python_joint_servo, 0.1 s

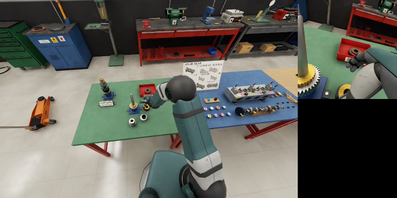R joints -39 45 111 -21 39, 503 398 105, -6 44 -90, 99 15 0, 78, tips 15 0 124, 21 94 125, 4 94 125. Torso joints 696. Base. Camera 12 196 841, 59 19 -79, 30 -95 0
arm.servo_j([-0.676, 0.783, 1.942, -0.359, 0.685])
arm.gripper.move(0.078)
arm.move_thumb(0.015, 0.000, 0.124)
arm.move_index(0.021, 0.094, 0.125)
arm.move_middle(0.004, 0.094, 0.125)
torso.move(0.696)
base.move(0.000, 0.000, 0.000)

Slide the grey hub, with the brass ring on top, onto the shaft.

arm.servo_j([-0.612, 0.799, 1.977, -0.410, 0.683])
arm.move_thumb(0.015, 0.001, 0.124)
arm.move_index(0.022, 0.094, 0.125)
